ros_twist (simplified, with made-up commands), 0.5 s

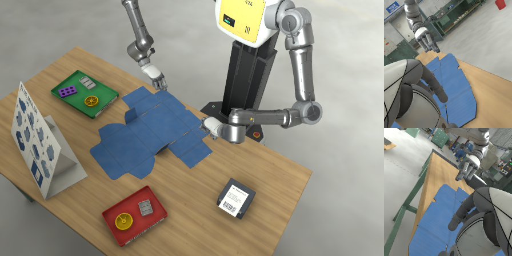R 441 -206 847, 4 27 -96, 13 95 28, 21, tips 15 25 122, 17 77 123, 7 47 80, -11 44 71. L 486 146 846, -3 -28 -96, 12 95 -28, 21, tips 15 -25 122, 17 -77 123, 7 -47 80, -10 -44 72. Base. Camera 1223 614 2052, -47 -36 -81, -65 76 4

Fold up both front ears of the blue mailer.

right_twist: {linear: {x: 0.006, y: -0.028, z: -0.077}, angular: {x: 0.00, y: 0.00, z: 0.00}}
right_gripper: {position: 0.021}
right_thumb: {thumb_x: 0.000, thumb_y: 0.000, thumb_z: 0.000}
right_index: {index_x: 0.000, index_y: 0.000, index_z: 0.000}
right_middle: {middle_x: 0.000, middle_y: 0.000, middle_z: 0.000}
right_ring: {ring_x: 0.000, ring_y: 0.000, ring_z: 0.000}
left_twist: {linear: {x: 0.012, y: -0.047, z: -0.074}, angular: {x: 0.00, y: 0.01, z: -0.03}}
left_gripper: {position: 0.021}
left_thumb: {thumb_x: 0.000, thumb_y: 0.000, thumb_z: 0.000}
left_index: {index_x: 0.000, index_y: 0.000, index_z: 0.000}
left_middle: {middle_x: 0.000, middle_y: 0.000, middle_z: 0.000}
left_ring: {ring_x: 0.000, ring_y: 0.000, ring_z: 0.000}
cmd_vel: {linear: {x: 0.000, y: 0.000}, angular: {z: 0.000}}
